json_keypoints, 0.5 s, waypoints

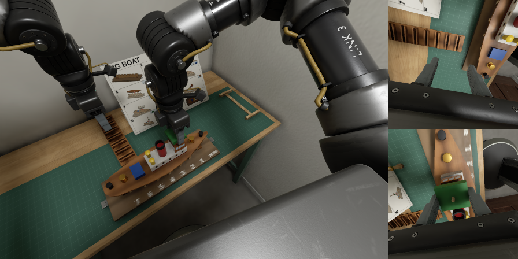R 433 -70 181, 0 0 -100, -96 -27 0, 55. L 530 131 217, -1 0 -100, -96 -26 1, 57. Base. Camera 121 -24 599, 58 -21 -79, -33 -94 0
{"right": {"points": [432.4, -69.5, 301.0, 469.2, -59.8, 181.1, 396.6, -80.1, 180.8]}, "left": {"points": [530.5, 130.8, 336.8, 492.6, 120.5, 217.0, 567.2, 140.9, 216.6]}, "base": [0.0, 0.0, 0.000]}

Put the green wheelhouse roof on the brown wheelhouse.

{"right": {"points": [432.5, -69.8, 289.0, 464.1, -61.2, 169.1, 402.2, -78.5, 168.8]}, "left": {"points": [530.8, 130.0, 336.7, 492.8, 119.8, 217.0, 567.5, 140.2, 216.5]}, "base": [0.1, 0.0, 0.000]}
